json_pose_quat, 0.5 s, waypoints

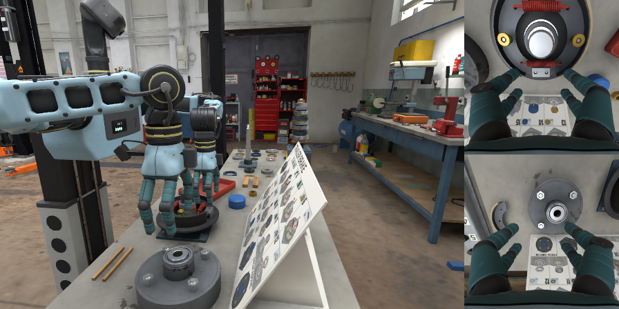R 411 -362 1041, 0 0 -100, 0 100 0, 69, tips 19 -42 131, 19 43 131, -19 42 131, -19 -43 131. L 405 -76 958, 0 0 -100, 0 100 0, 65, tips 19 40 131, 19 -41 131, -19 -41 131, -19 41 131. Base. Camera 584 -749 1258, -15 96 -25, 99 15 -1
{"right": {"position": [0.411, -0.362, 1.041], "rotation": [0.001, -0.001, -1.000, -0.001], "gripper": 0.069, "thumb": [0.019, -0.042, 0.131], "index": [0.019, 0.043, 0.131], "middle": [-0.019, 0.042, 0.131], "ring": [-0.019, -0.043, 0.131]}, "left": {"position": [0.405, -0.076, 0.958], "rotation": [0.002, 0.002, 1.000, 0.000], "gripper": 0.065, "thumb": [0.019, 0.040, 0.131], "index": [0.019, -0.041, 0.131], "middle": [-0.019, -0.041, 0.131], "ring": [-0.019, 0.041, 0.131]}, "base": [0.000, 0.000, 0.000]}

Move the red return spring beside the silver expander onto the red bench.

{"right": {"gripper": 0.068, "thumb": [0.018, -0.042, 0.132], "index": [0.019, 0.042, 0.131]}, "left": {"position": [0.403, -0.077, 0.925], "thumb": [0.019, 0.041, 0.131], "index": [0.019, -0.041, 0.132], "middle": [-0.019, -0.041, 0.132]}}
